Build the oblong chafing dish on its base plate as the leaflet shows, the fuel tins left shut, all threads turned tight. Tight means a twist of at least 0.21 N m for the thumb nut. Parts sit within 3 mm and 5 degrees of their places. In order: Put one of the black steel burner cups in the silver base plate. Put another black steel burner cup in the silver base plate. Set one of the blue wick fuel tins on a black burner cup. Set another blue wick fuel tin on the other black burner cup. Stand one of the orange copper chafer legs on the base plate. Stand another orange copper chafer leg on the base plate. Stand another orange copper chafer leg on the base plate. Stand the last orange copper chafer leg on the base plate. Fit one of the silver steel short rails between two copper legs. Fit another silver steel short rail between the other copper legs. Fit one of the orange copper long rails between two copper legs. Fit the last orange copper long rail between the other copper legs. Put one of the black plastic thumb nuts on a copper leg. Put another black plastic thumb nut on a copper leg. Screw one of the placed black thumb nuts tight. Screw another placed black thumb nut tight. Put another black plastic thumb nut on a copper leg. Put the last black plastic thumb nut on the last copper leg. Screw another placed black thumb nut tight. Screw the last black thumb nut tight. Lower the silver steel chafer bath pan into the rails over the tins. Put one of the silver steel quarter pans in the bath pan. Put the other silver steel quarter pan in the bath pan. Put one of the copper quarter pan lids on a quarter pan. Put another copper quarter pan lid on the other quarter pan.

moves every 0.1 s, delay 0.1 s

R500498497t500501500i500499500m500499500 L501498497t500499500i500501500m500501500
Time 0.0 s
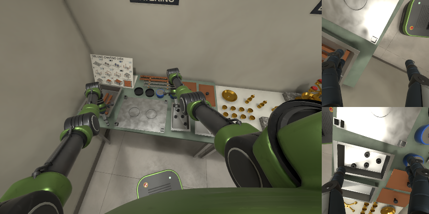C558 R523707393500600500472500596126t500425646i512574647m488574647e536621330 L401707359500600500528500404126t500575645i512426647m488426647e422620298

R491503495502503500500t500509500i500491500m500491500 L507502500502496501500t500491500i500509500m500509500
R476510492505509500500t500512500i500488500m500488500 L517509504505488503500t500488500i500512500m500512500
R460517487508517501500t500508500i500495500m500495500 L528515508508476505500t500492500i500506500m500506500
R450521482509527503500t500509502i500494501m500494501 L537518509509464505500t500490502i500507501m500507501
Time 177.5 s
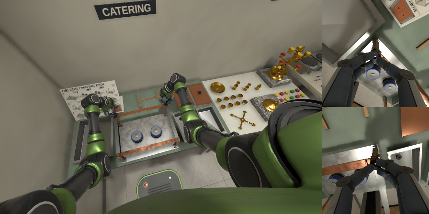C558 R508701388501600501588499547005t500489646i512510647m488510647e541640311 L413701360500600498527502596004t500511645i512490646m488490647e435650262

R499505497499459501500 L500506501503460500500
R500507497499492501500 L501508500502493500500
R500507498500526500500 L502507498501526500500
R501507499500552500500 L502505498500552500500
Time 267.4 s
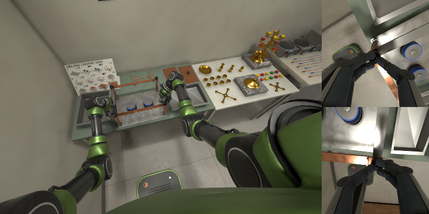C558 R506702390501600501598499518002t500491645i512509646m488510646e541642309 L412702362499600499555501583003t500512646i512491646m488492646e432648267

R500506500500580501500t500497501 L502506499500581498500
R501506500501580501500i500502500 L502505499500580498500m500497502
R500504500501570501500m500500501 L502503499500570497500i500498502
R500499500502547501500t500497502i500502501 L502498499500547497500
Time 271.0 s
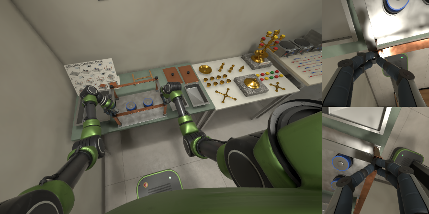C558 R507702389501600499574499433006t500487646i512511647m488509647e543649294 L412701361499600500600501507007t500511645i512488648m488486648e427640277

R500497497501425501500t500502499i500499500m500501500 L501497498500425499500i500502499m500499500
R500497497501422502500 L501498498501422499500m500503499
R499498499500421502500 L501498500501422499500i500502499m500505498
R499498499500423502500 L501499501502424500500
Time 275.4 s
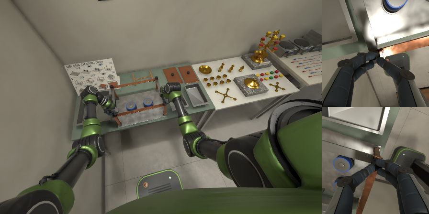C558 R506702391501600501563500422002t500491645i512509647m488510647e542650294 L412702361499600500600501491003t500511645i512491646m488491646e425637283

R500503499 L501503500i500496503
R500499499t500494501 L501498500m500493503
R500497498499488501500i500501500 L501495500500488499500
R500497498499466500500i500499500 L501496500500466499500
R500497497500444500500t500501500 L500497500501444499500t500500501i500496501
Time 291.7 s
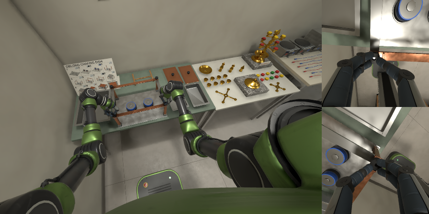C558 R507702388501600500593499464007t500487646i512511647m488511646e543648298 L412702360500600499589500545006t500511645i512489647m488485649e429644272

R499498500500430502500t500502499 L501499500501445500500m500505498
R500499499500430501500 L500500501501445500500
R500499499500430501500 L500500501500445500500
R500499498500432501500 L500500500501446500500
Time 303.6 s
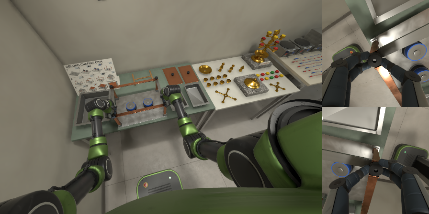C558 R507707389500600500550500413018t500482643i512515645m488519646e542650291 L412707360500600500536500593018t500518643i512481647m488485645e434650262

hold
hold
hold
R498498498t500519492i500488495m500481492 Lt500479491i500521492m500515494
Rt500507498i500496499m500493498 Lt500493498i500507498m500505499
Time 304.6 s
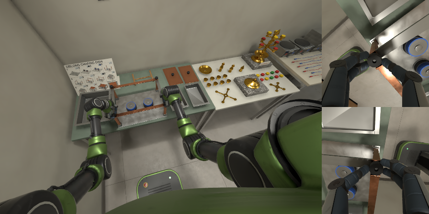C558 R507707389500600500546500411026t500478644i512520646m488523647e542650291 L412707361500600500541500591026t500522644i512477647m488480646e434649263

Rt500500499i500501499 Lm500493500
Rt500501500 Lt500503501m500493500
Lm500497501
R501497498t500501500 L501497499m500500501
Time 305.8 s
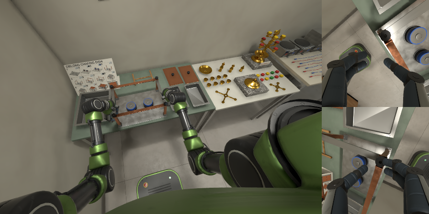C558 R508694388483588545561545435034t500474645i512525646m488526647e549656270 L426691342500600501540499592035t500527645i512474647m488474646e441655247

R507485496534494508500 L544512441500498499500
R507488498529498506500 L539515448499498499500
R506491499525501505500 L534516454
R505492499522502504500 L532516457499499500500
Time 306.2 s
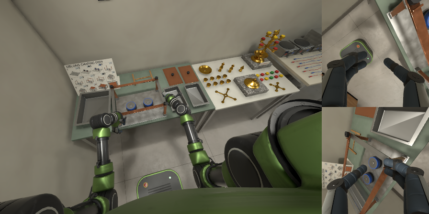C558 R509690388475570567559566454035t500473646i512526647m488526647e552657259 L438696328500600500538500593035t500527645i512474647m488474646e446657228

R504493498519502503500 L531515458500499500500
R504493497516501502500 L530513460
L521509470
R502495499506501501500
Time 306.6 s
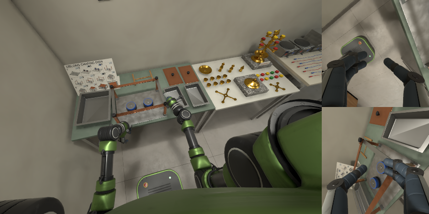C558 R510687388474556579556575466035t500473646i512526647m488526647e553656255 L448700316500600500537500593035t500527645i512474647m488474646e447655214

hold
R500499500
L500500499
hold
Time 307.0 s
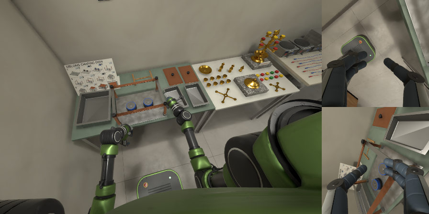C558 R510687388474554580556576467035t500473646i512526647m488526647e553656254 L449701314500600500537500593035t500527645i512474647m488474646e447655212

hold
hold
hold
hold
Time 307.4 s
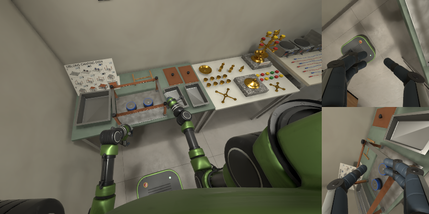C558 R510687388474554580556576467035t500473646i512526647m488526647e553656255 L449700314500600500537500593035t500527645i512474647m488474646e447655212

hold
hold
hold
hold
B502500502
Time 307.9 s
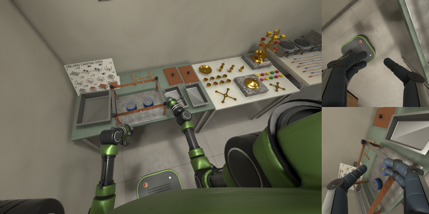C558 R510687388474554580556576467035t500473646i512526647m488526647e553656254 L449701314500600500537500593035t500527645i512474647m488474646e447655212

B506499507
B514498514
B521497522
L500501503 B528496529
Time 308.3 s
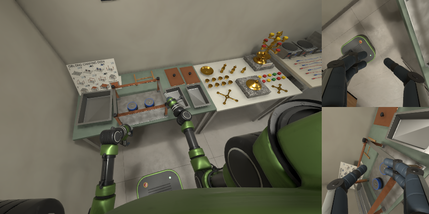C558 R510686389474553580556576467035t500473646i512526647m488526647e552657258 L449700315500600501537499593035t500527645i512474647m488474646e446655215

B535495536
B541495542
B546494547
B550494552
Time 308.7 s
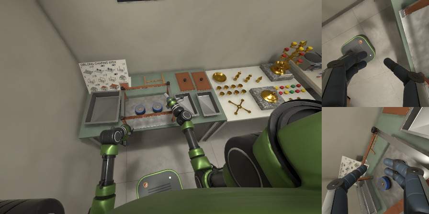C558 R510687389474554580556576467035t500473646i512526647m488526647e552656259 L449700314500600500537500593035t500527645i512474647m488474646e446655214

B554494557
B557494560
B559494562
B560494563
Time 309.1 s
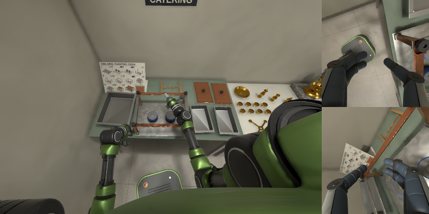C558 R510687388474554580556576467035t500473646i512526647m488526647e553656255 L449700314500600500537500593035t500527645i512474647m488474646e446655212

B561494563
B561493563
B559493562
B556494559
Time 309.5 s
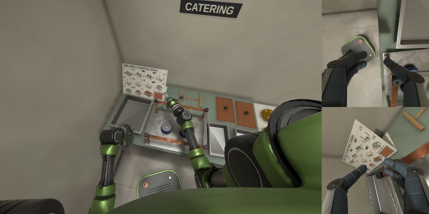C558 R510687388474554580556576467035t500473646i512526647m488526647e553656254 L449701314500600500537500593035t500527645i512474647m488474646e447655212

B553494556
B550494552
B546495548
B540496542
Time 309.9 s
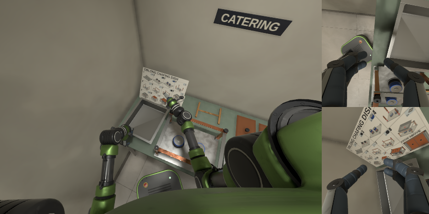C558 R510687388474554580556576467035t500473646i512526647m488526647e553656254 L449701314500600500537500593035t500527645i512474647m488474646e447655211

B534496536
B527496529
B521497522
B514498514
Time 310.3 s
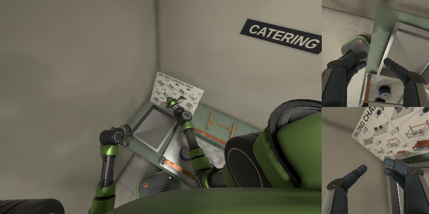C558 R511687387474554580556576467035t500473646i512526647m488526647e554656254 L449701313500600500537500593035t500527645i512474647m488474646e447655211

B506499507
hold
hold
hold
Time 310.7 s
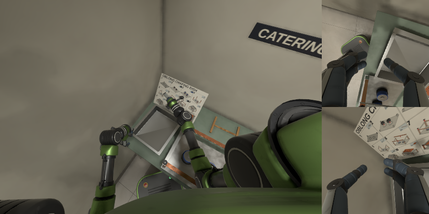C558 R510687388474554580556576467035t500473646i512526647m488526647e553656254 L449700314500600500537500593035t500527645i512474647m488474646e447655212

hold
hold
R500503500504498489500t500501500m500499500 L503503501t500496500i500504499m500504500
R500504498509496478500t500507498i500495499m500495499 L505506500500501500500t500494499i500506499m500505499
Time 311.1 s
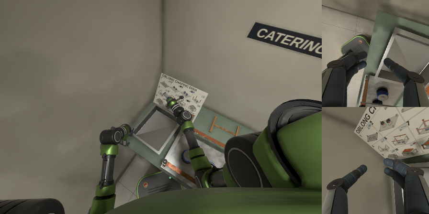C558 R510687388475554581558575468035t500473646i512526647m488526647e553656254 L449701314500600500537500593034t500526645i512475647m488475646e447655212

R500506496514494465500t500503500i500496500m500496500 L507509500t500498500i500503500m500503500
R500507496517491457500t500507498i500495499m500495499 L508509499500502500500t500493498i500506499m500505499
R500508497519489452500t500513496i500490497m500490497 L508509500t500486495i500511496m500511497
R500509498520486450500t500499500i500500501m500500501 L508509501500502500500t500498500i500502500m500502500
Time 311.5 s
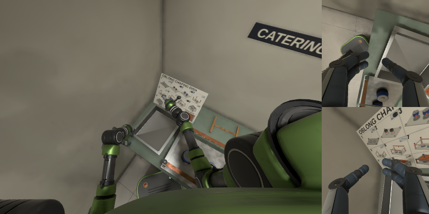C558 R511689388488547587583553483025t500479644i512521646m488521646e554656254 L451703315500600500538500592023t500520644i512480646m488479646e446655213

R500510498520484450500t500495502i500502501m500502501 L507508502t500506502i500496501m500497501
R501510498520482451500 L507508501500502500500
R501511498520481452500 L507508501500502500500t500505502
R502512498520479453500 L507508500500502500500
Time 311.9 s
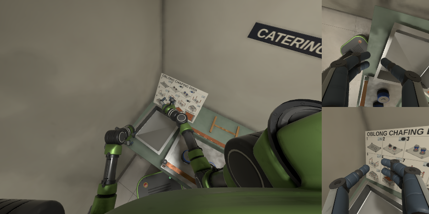C558 R511692388493527596599495509027t500477646i512521647m488521647e554656254 L454707315500600500540500591026t500523645i512479646m488479646e446655213

R503512498520477453500m500501500 L507508500500502500500
R503513498520474454500 L507508501500502500500
R504514499519473455500 L507509501500503500500
R504516499518471456500 L507509501500503500500
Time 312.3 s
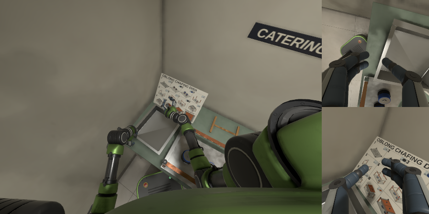C558 R511696388476511596578443526028t500477646i512521647m488522647e553656257 L456709316500600499543500590027t500523646i512479646m488479646e446655214

R504517499518470457500 L508509501500503500500
R504518499518468457500 L508509501500503500500
R505518500518467458500 L508510501500503500500
R505519500517466459500 L508510501500503500500
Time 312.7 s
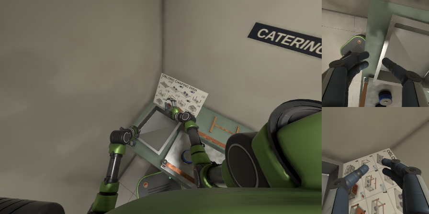C558 R512702388448509585531410529028t500477646i512521647m488522647e552656262 L458713317500600499546501589027t500523646i512479646m488479646e445656215

R505518500516465460500 L508510501501503500500
R504518500515464460500 L508510501501503500500
R504518501515463460500 L508510501500503500500
R503517501514463460500 L508510501500503500500
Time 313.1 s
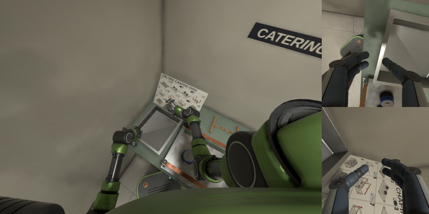C558 R513709388425524562480403512028t500477646i512521647m488522647e552656271 L461716317500600500549500587027t500523646i512479646m488479646e445656216

R503517501513463460500 L508509501500503500500
R502516501512463459500 L507509501500503499500
R502515501511463459500 L507509500500503499500
R501514501510463459500 L507509500
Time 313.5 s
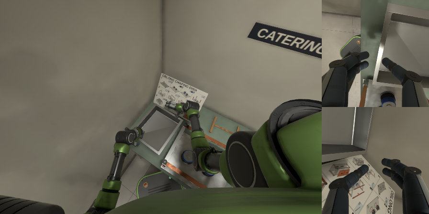C558 R513715387422551535440422481028t500477646i512521647m488522647e551654280 L463719318500600499552501586027t500523646i512479646m488479646e445656218

R501512501508465460500 L506508500501502500500
R500512501506467461500 L506508500501502500500
R499510500504470463500 L506507501500502500500
R499509501503472465500 L506507501500502500500
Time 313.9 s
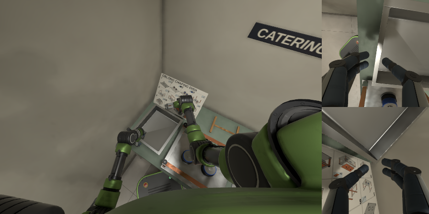C558 R514720387438577515427451452028t500477646i512522647m488522647e548652287 L465722318500600500553500585027t500523646i512479646m488479646e445656218

R499509500502475467500 L505506501
R498508500501477469500 L505506500
R498509499500480471500 L505506500500501500500
R498508500500482473500 L505506500
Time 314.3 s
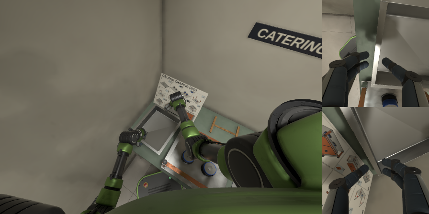C558 R514724387471596503432482429028t500477646i512522647m488522647e543650291 L467724319500600500555500584027t500523646i512479646m488479646e445656220

R499510499499484474500 L506507501500502500500
R499510500499486477500 L506507501
R499508499499490484500 L505506500
hold
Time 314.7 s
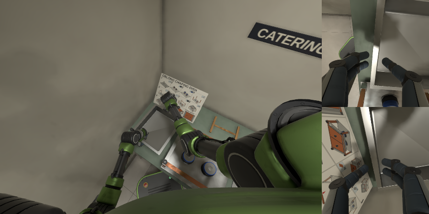C558 R515727387497600500442498418028t500477646i512522647m488522647e538648295 L469727320500600499556500583027t500523646i512479646m488479646e445656221

hold
hold
hold
R500499499500500500500
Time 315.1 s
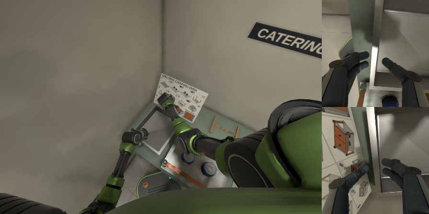C558 R515728387500600500444500417028t500477646i512522647m488522647e537648296 L469727320500600500556500583027t500523646i512479646m488479646e445656221

R500505499 L500505499
R501515498 L500515498
R501522498 L500522498501500500500
R501523498 L501523498
